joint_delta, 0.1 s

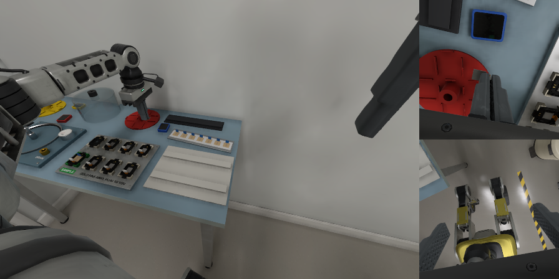R joints 140 34 -90 112 -41 100 -98, 267 -97 334, 0 0 -100, 0 -100 0, 110. L joints 79 66 -76 72 84 -92 -73, 478 476 62, 0 0 -100, -98 -20 0, 2. Torso joints 328. Base. Head 25 42. Camera 116 35 408, 67 31 -67, 42 -91 0

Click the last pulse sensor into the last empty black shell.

L468589522572515505484498 B500500500
